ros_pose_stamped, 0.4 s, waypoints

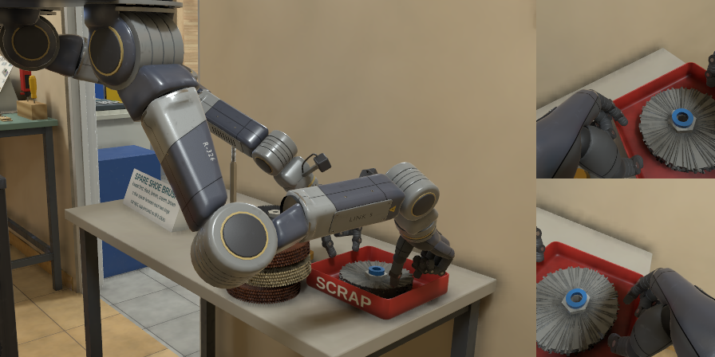R 524 -367 54, 2 32 -95, 100 -4 0, 29, tips 15 16 124, 15 78 125, 6 43 74, -10 40 66, -21 39 59. L 534 -204 58, -2 -34 -94, -100 8 0, 29, tips 15 -16 124, 15 -78 125, 6 -43 74, -10 -40 66, -21 -39 59. Base. Camera -326 -976 473, 63 74 -23, 76 -64 2
right_pose: {position: {x: 0.5235, y: -0.3670, z: 0.0545}, orientation: {x: -0.713, y: -0.682, z: -0.118, w: 0.112}}
right_gripper: {position: 0.0290}
right_thumb: {thumb_x: 0.0152, thumb_y: 0.0164, thumb_z: 0.1241}
right_index: {index_x: 0.0150, index_y: 0.0777, index_z: 0.1248}
right_middle: {middle_x: 0.0065, middle_y: 0.0431, middle_z: 0.0740}
right_ring: {ring_x: -0.0096, ring_y: 0.0404, ring_z: 0.0656}
right_little: {little_x: -0.0215, little_y: 0.0389, little_z: 0.0593}
left_pose: {position: {x: 0.5337, y: -0.2036, z: 0.0575}, orientation: {x: 0.670, y: -0.722, z: 0.118, w: 0.126}}
left_gripper: {position: 0.0290}
left_thumb: {thumb_x: 0.0150, thumb_y: -0.0163, thumb_z: 0.1242}
left_index: {index_x: 0.0148, index_y: -0.0776, index_z: 0.1253}
left_middle: {middle_x: 0.0058, middle_y: -0.0430, middle_z: 0.0736}
left_ring: {ring_x: -0.0097, ring_y: -0.0404, ring_z: 0.0656}
left_little: {little_x: -0.0211, little_y: -0.0391, little_z: 0.0591}
base: {forward: 0.0000, left: 0.0000, turn_left: 0.000}

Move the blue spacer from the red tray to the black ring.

right_pose: {position: {x: 0.5308, y: -0.3057, z: 0.0776}, orientation: {x: -0.593, y: -0.805, z: -0.016, w: 0.021}}
right_gripper: {position: 0.0305}
right_thumb: {thumb_x: 0.0154, thumb_y: 0.0152, thumb_z: 0.1241}
right_index: {index_x: 0.0151, index_y: 0.0785, index_z: 0.1248}
right_middle: {middle_x: 0.0065, middle_y: 0.0431, middle_z: 0.0744}
right_ring: {ring_x: -0.0096, ring_y: 0.0404, ring_z: 0.0657}
right_little: {little_x: -0.0213, little_y: 0.0390, little_z: 0.0594}
left_pose: {position: {x: 0.5514, y: -0.0702, z: 0.1440}, orientation: {x: 0.681, y: -0.721, z: 0.086, w: 0.093}}
left_gripper: {position: 0.0305}
left_thumb: {thumb_x: 0.0151, thumb_y: -0.0152, thumb_z: 0.1242}
left_index: {index_x: 0.0146, index_y: -0.0785, index_z: 0.1253}
left_middle: {middle_x: 0.0057, middle_y: -0.0431, middle_z: 0.0737}
left_ring: {ring_x: -0.0098, ring_y: -0.0405, ring_z: 0.0655}
left_little: {little_x: -0.0209, little_y: -0.0391, little_z: 0.0592}
